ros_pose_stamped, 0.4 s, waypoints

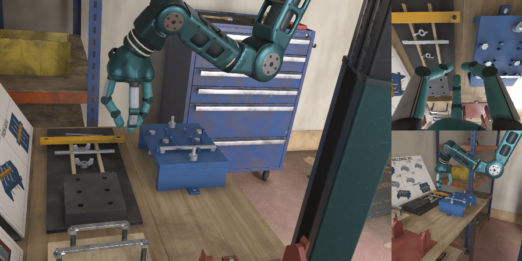R 416 239 108, -4 5 -100, -100 7 4, 21, tips 0 -19 153, 17 10 152, -16 9 152. Base. Camera 213 987 442, 7 -91 -40, -98 -14 13
pose: {position: {x: 0.4161, y: 0.2389, z: 0.1084}, orientation: {x: -0.680, y: 0.732, z: 0.034, w: 0.004}}
gripper: {position: 0.0212}
thumb: {thumb_x: 0.0000, thumb_y: -0.0187, thumb_z: 0.1526}
index: {index_x: 0.0167, index_y: 0.0096, index_z: 0.1524}
middle: {middle_x: -0.0162, middle_y: 0.0093, middle_z: 0.1522}
base: {forward: 0.0000, left: 0.0000, turn_left: 0.000}

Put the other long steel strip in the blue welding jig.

pose: {position: {x: 0.5044, y: 0.2477, z: 0.0940}, orientation: {x: -0.682, y: 0.732, z: 0.003, w: 0.000}}
gripper: {position: 0.0218}
thumb: {thumb_x: 0.0000, thumb_y: -0.0190, thumb_z: 0.1527}
index: {index_x: 0.0164, index_y: 0.0099, index_z: 0.1523}
middle: {middle_x: -0.0156, middle_y: 0.0088, middle_z: 0.1523}
